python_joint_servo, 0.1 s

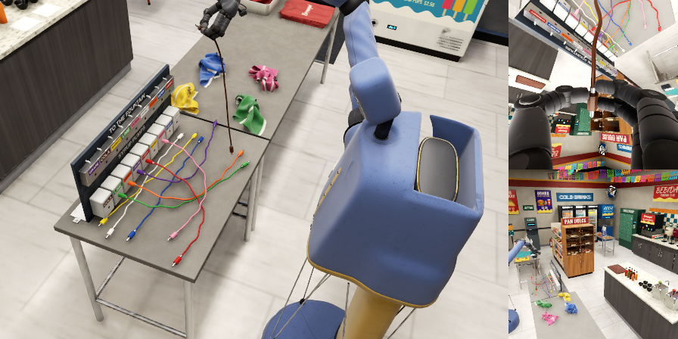R joints 133 68 -96 110 -76 21 15, 740 -378 668, 51 39 -76, -61 80 0, 8, tips 0 -17 158, 15 11 160, -15 16 161. Torso joints 762. Base. Camera 150 1082 1547, 16 -69 -71, -95 -30 8
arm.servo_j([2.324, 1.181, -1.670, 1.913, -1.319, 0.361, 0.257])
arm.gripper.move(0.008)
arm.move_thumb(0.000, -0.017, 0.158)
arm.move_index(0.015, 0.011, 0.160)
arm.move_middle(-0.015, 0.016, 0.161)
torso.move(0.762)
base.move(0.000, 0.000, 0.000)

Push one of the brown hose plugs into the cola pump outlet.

arm.gripper.move(0.000)
arm.move_thumb(0.000, 0.001, 0.148)
arm.move_index(0.015, -0.004, 0.151)
arm.move_middle(-0.015, 0.000, 0.152)
